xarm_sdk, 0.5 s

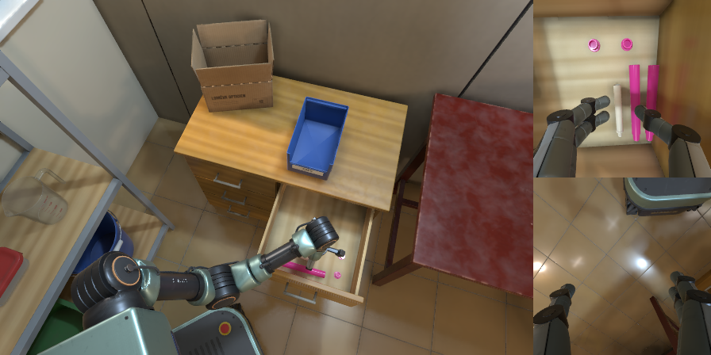R 432 -238 539, 0 0 -100, 0 100 0, 126, tips 0 -75 146, 12 74 147, -12 74 147. L 538 165 540, -2 -3 -100, -76 -65 4, 33, tips 0 26 145, 12 -24 146, -12 -25 146. Camera 330 12 1625, 17 40 -90, 89 -45 -4
right.set_servo_cartesian([432.3, -237.6, 538.5, -180.0, 0.0, 180.0])
right.set_gripper_position(850)
right.move_thumb(0.0, -74.9, 145.6)
right.move_index(11.5, 73.6, 146.7)
right.move_middle(-11.5, 73.6, 146.7)
left.set_servo_cartesian([538.2, 165.0, 540.0, 177.8, -0.6, -49.7])
left.set_gripper_position(225)
left.move_thumb(0.0, 25.9, 145.3)
left.move_index(11.5, -24.4, 146.4)
left.move_middle(-11.5, -24.8, 146.2)

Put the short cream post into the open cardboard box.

right.set_servo_cartesian([432.3, -237.7, 538.4, -180.0, 0.1, 180.0])
left.set_servo_cartesian([542.4, 155.2, 497.9, 177.1, 11.9, -43.2])
left.set_gripper_position(227)
left.move_index(11.5, -25.0, 146.4)
left.move_middle(-11.5, -24.9, 146.2)
